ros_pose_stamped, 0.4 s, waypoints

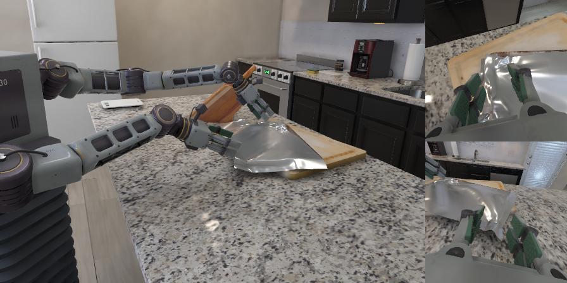R 650 351 118, 65 66 -39, 65 -74 -17, 57. L 642 803 100, 55 35 -76, 65 -74 13, 57. Camera 986 -602 476, -36 87 -33, 92 38 1
right_pose: {position: {x: 0.6503, y: 0.3505, z: 0.1178}, orientation: {x: -0.795, y: -0.247, z: -0.488, w: 0.262}}
right_gripper: {position: 0.0567}
left_pose: {position: {x: 0.6418, y: 0.8028, z: 0.1002}, orientation: {x: -0.869, y: -0.351, z: -0.344, w: 0.065}}
left_gripper: {position: 0.0566}

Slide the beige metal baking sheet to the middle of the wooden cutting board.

right_pose: {position: {x: 0.5864, y: 0.2861, z: 0.1504}, orientation: {x: -0.795, y: -0.247, z: -0.488, w: 0.263}}
left_pose: {position: {x: 0.5968, y: 0.7264, z: 0.1093}, orientation: {x: -0.871, y: -0.352, z: -0.337, w: 0.065}}
